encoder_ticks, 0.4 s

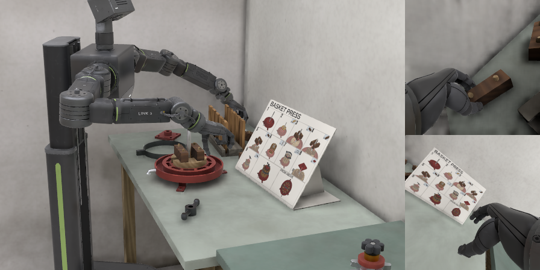R joints 85 90 -89 117 90 -34 3, 491 -329 229, 20 19 -96, 89 38 26, 59, tips 12 4 105, 20 75 105, 6 75 106, -9 34 55, -18 33 50. L joints 63 70 -96 46 134 -28 -30, 513 620 28, 4 -13 -99, -97 -26 0, 26, tips 13 -20 105, 20 -58 105, 5 -58 105, -8 -33 55, -18 -33 50. Torso joints 698. Base. Camera 625 -2110 847, -10 95 -31, 99 11 1
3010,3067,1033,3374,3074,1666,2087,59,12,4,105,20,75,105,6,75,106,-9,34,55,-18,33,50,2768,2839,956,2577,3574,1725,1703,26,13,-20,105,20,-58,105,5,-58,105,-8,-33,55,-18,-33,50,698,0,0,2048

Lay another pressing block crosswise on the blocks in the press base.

3010,3067,1033,3374,3074,1666,2087,59,12,4,105,20,75,105,6,75,106,-9,34,55,-18,33,49,2790,2854,945,2601,3549,1721,1727,8,15,-45,96,19,-47,102,4,-46,101,-8,-34,52,-17,-33,48,698,0,0,2048
